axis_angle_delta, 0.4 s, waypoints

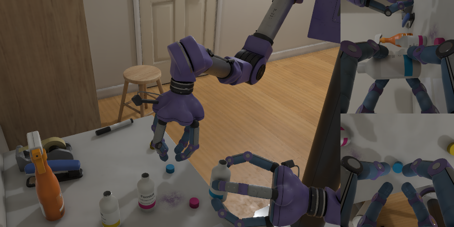R 696 -315 63, 20 -2 -98, -98 8 -20, 35, tips 0 -30 177, 25 0 176, 0 25 176, -25 0 176. L 766 -126 104, 34 -94 -3, -67 -22 -71, 54, tips 0 37 178, 36 2 177, -2 -37 178, -38 -1 177. Camera 1252 100 623, -68 -51 -53, -60 80 -1

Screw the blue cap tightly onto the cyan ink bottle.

right position: 0.8 0.1 -4.9; rotation: 0.11 0.99 0.00 11.7; gripper: 4.2; thumb: 0.0 -0.2 0.2; index: 0.7 0.0 0.3; middle: 0.0 0.7 0.3; ring: -0.6 0.0 0.3
left position: 0.0 0.0 0.0; gripper: 3.8; thumb: -0.2 -2.1 -1.0; index: -2.4 -1.7 -1.2; middle: 1.7 2.7 -1.4; ring: 2.7 1.7 -1.4
